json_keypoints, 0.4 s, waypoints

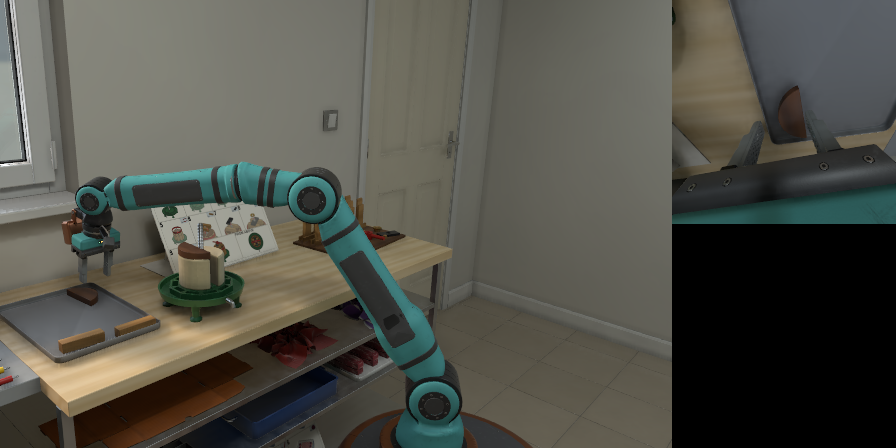R 756 584 81, 18 3 -98, -19 98 0, 58. Base. Camera -733 1117 671, 70 -66 -28, -68 -74 4
{"arm": {"points": [734.7, 580.4, 199.2, 763.5, 546.0, 81.2, 748.8, 622.6, 81.1]}, "base": [0.0, 0.0, 0.000]}

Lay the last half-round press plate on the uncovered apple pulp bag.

{"arm": {"points": [744.8, 590.7, 138.6, 775.6, 556.5, 21.1, 761.1, 633.1, 20.9]}, "base": [0.0, 0.1, 0.000]}
